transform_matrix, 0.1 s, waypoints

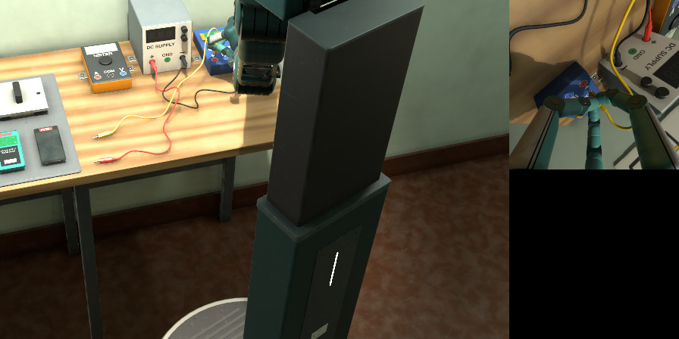R 533 -278 80, 68 10 -73, 72 11 69, 0, tips 0 -1 143, 10 6 148, -10 6 148. Base. Camera -767 811 1311, 51 -50 -70, -64 -76 8
matrix: -0.153 0.718 0.679 0.533 0.988 0.115 0.101 -0.278 -0.006 0.687 -0.727 0.080; gripper: 0.000; thumb: 0.000 -0.001 0.143; index: 0.010 0.006 0.148; middle: -0.010 0.006 0.148
base: 0.000 0.000 0.000

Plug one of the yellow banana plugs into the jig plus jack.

matrix: -0.153 0.718 0.679 0.532 0.988 0.115 0.101 -0.278 -0.006 0.687 -0.727 0.074; gripper: 0.012; thumb: 0.000 0.006 0.138; index: -0.016 -0.009 0.127; middle: 0.016 -0.009 0.127
base: 0.001 0.000 0.000
